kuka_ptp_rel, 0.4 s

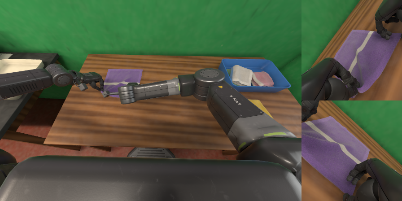R joints 73 -1 -100 92 30 -86 98, 429 121 20, 5 0 -100, 100 4 5, 27, tips 15 26 125, 24 68 126, 6 67 126, -10 40 66, -21 40 59. L joints 99 71 -121 108 78 -29 9, 456 312 53, 0 0 -100, -85 53 0, 0, tips 13 -40 125, 25 -49 125, 6 -52 126, -10 -43 56, -22 -42 51. Torso joints 294. Base. Camera 80 5 568, 50 1 -86, 2 -100 0

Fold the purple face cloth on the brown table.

R: PTP_REL {A1 -0.44, A2 -0.19, A3 -0.08, A4 -0.58, A5 -0.02, A6 0.21, A7 -0.03}
R: GRIP(25.0)
R: SET_thumb({thumb_x -0.2, thumb_y 2.7, thumb_z 0.7})
R: SET_index({index_x 0.0, index_y -3.2, index_z 0.4})
R: SET_middle({middle_x 0.3, middle_y -2.8, middle_z -0.3})
